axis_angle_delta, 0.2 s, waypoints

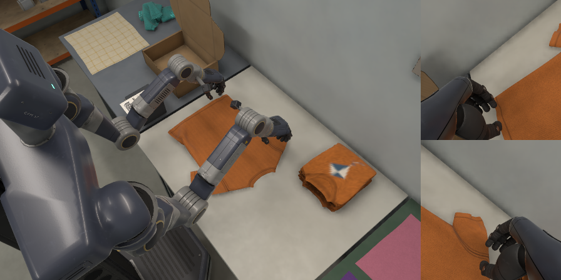R 597 -90 80, -1 0 -100, 100 0 -1, 26, tips 16 28 124, 21 68 125, 4 70 125, -12 72 122, -28 73 109. L 577 205 67, 0 0 -100, -100 0 0, 24, tips 15 -27 124, 21 -66 125, 4 -67 125, -13 -67 121, -28 -69 109. Base. Camera 117 -515 1046, 27 48 -83, 80 -60 -8

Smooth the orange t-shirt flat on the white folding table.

right position: 1.8 0.7 0.0; rotation: 0.23 -0.97 -0.10 0.3; gripper: 3.3; thumb: 0.0 -0.5 0.1; index: 0.0 0.3 0.0; middle: 0.0 0.1 0.0; ring: 0.0 0.1 0.0; little: 0.0 0.1 0.0
left position: 0.9 0.0 0.0; rotation: 0.02 -0.98 0.21 0.1; thumb: 0.0 0.0 0.0; index: 0.0 0.0 0.0; middle: 0.0 0.1 0.0; ring: 0.0 -0.1 0.0; little: 0.0 0.0 0.0
